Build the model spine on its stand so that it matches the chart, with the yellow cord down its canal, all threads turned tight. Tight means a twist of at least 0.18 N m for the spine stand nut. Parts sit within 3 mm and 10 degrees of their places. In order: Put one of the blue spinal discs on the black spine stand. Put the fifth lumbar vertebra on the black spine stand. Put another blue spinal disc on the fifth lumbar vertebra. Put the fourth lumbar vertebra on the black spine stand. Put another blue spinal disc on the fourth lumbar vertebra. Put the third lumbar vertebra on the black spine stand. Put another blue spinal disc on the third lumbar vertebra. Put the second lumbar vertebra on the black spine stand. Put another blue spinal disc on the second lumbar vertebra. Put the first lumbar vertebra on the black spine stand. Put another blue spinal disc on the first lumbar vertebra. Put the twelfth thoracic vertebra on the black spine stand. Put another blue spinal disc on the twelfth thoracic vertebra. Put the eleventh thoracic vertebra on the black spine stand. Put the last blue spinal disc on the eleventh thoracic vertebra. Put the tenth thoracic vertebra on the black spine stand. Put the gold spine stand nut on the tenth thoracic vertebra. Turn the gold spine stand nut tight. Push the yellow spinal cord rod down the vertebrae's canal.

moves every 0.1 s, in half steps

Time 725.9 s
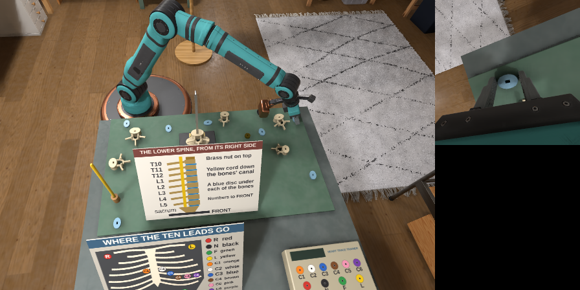C557 R609745442543590499498500400040

hold
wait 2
R498492501
R498482501500498500500
R491468500500488500500
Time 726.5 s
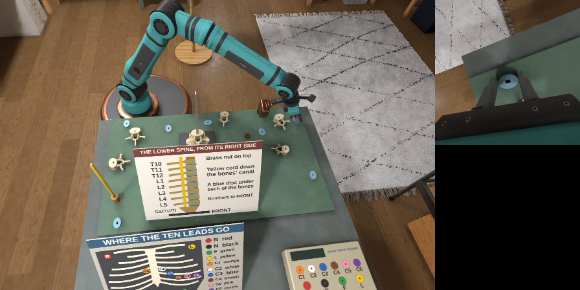C557 R608744442543590499498500400040

R480458500500470500500
R462452498500448500500
R444450497500424500500
R430450496500408500500
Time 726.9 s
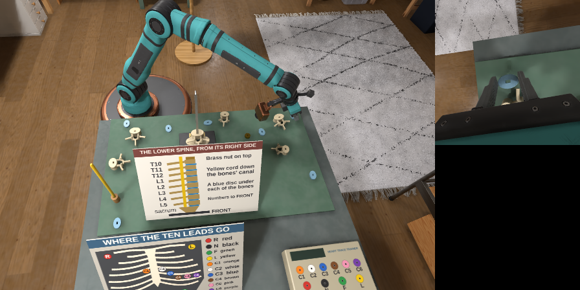C557 R602737442541590512528500404040

R424450497500398500500
R418450498501394502500
R414450495501392502500
R410448495501390502500
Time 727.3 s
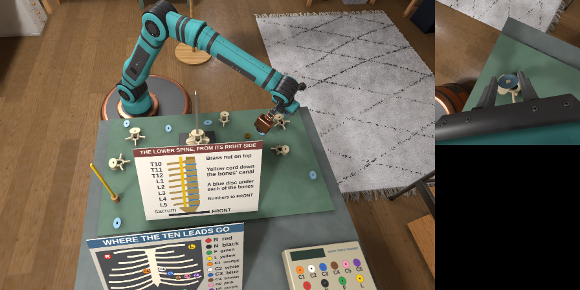C557 R589729441528590533577500436040

R406448492499390503500
R404446491498390501500
R403446489498392501500
R402444487499392503500
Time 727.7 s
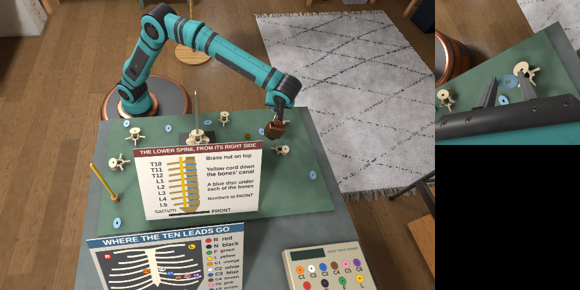C557 R576722439507591541599499485040

R401440485499392503500
R400438484499390503500
R399434480498390501500
R398430478498390501500
